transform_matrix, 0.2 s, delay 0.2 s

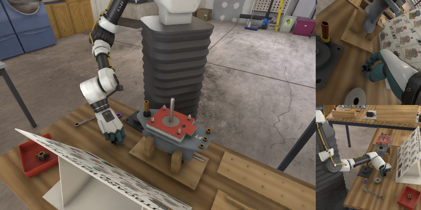R 364 -390 18, 0 0 -100, 92 40 0, 12, tips 15 32 124, 23 57 125, 6 60 125, -10 42 58, -22 41 53. Base. Camera 873 -385 562, -75 25 -61, 30 95 1
matrix: -0.396 0.918 0.000 0.364 0.918 0.396 0.002 -0.390 0.002 0.001 -1.000 0.018; gripper: 0.012; thumb: 0.015 0.032 0.124; index: 0.023 0.057 0.125; middle: 0.006 0.060 0.125; ring: -0.010 0.042 0.058; little: -0.022 0.041 0.053
base: 0.000 0.000 0.000

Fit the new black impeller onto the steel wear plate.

matrix: -0.396 0.918 -0.001 0.365 0.918 0.396 0.002 -0.390 0.002 0.000 -1.000 0.042; gripper: 0.011; middle: 0.006 0.058 0.124; ring: -0.010 0.041 0.062; little: -0.021 0.040 0.056
